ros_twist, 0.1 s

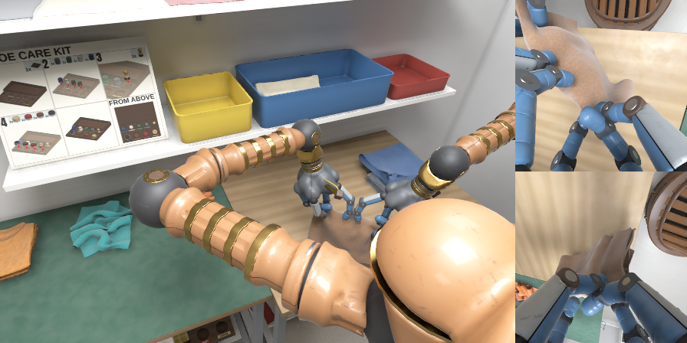R 452 -64 181, 22 27 -94, -79 62 0, 3, tips 0 -1 172, -20 0 142, -4 22 179, -64 0 179. L 553 64 180, -18 -24 -96, -79 61 0, 3, tips 0 2 173, 64 0 179, 5 -21 179, 20 0 142. Base. Camera -34 492 920, 73 -26 -64, -34 -94 1

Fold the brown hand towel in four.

right_twist: {linear: {x: 0.022, y: -0.026, z: -0.003}, angular: {x: 0.01, y: -0.02, z: 0.59}}
right_gripper: {position: 0.000}
right_thumb: {thumb_x: 0.000, thumb_y: 0.000, thumb_z: 0.000}
right_index: {index_x: 0.000, index_y: 0.000, index_z: 0.000}
right_middle: {middle_x: 0.000, middle_y: 0.000, middle_z: 0.000}
right_ring: {ring_x: 0.000, ring_y: 0.000, ring_z: 0.000}
left_twist: {linear: {x: -0.065, y: 0.012, z: -0.003}, angular: {x: 0.00, y: 0.00, z: 0.55}}
left_gripper: {position: 0.001}
left_thumb: {thumb_x: 0.000, thumb_y: 0.000, thumb_z: 0.000}
left_index: {index_x: 0.000, index_y: 0.000, index_z: 0.000}
left_middle: {middle_x: 0.000, middle_y: 0.000, middle_z: 0.000}
left_ring: {ring_x: 0.000, ring_y: 0.000, ring_z: 0.000}
cmd_vel: {linear: {x: 0.000, y: 0.000}, angular: {z: 0.00}}
